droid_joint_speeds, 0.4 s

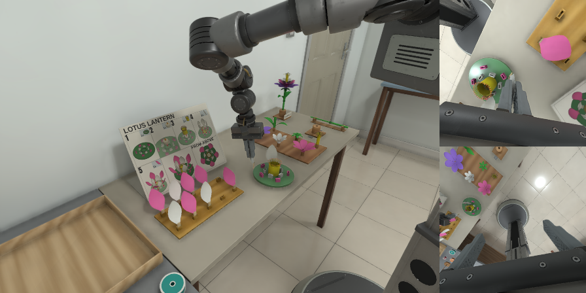R joints 138 28 -94 134 -71 43 -147, 341 -157 613, 0 0 -100, -20 -98 0, 110. L joints 67 46 -107 93 -57 -7 92, 420 321 126, -13 -14 -98, 67 72 -19, 5. Torso joints 928. Base. Camera -318 726 623, 82 -31 -49, -35 -94 0

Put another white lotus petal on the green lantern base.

[0.00, 0.00, 0.00, 0.00, 0.00, 0.00, 0.01, 0.00, -0.11, -0.31, 0.11, -0.20, 0.01, -0.09, 0.43, 1.00, 0.002, 0.000, 0.000, 0.000]
